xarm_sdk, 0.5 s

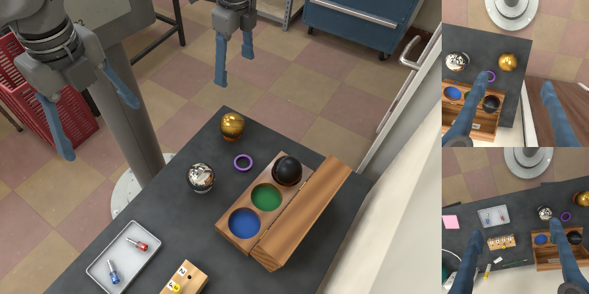R 400 -163 324, 0 0 -100, -13 99 0, 124. L 379 176 231, -1 0 -100, -19 98 0, 100. Camera 793 -229 724, -44 37 -82, 68 73 -4
right.set_servo_cartesian([399.6, -162.8, 324.0, 179.7, 0.1, -172.4])
right.set_gripper_position(850)
left.set_servo_cartesian([379.1, 175.8, 231.4, 179.7, -0.3, -168.9])
left.set_gripper_position(685)

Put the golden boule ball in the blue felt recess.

right.set_servo_cartesian([399.9, -192.1, 341.5, 180.0, 0.0, -172.4])
left.set_servo_cartesian([391.6, 153.2, 121.4, 180.3, -0.1, -167.2])
